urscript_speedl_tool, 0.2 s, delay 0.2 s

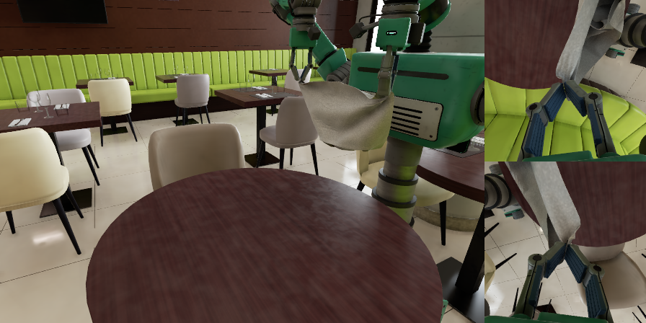R 172 95 882, -1 100 -1, -100 -1 5, 3. L 299 94 609, -1 100 0, 60 1 80, 3. Base. Camera 1219, 0 38 92, 100 1 0

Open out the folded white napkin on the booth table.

speedl(in_tool([0.001, 0.001, 0.000, 0.00, 0.00, 0.00]), a=5) # right
rq_move(255) # right
speedl(in_tool([0.001, -0.001, 0.000, 0.00, 0.00, 0.00]), a=5) # left
rq_move(255) # left
set_base([0.000, 0.000, 0.00])
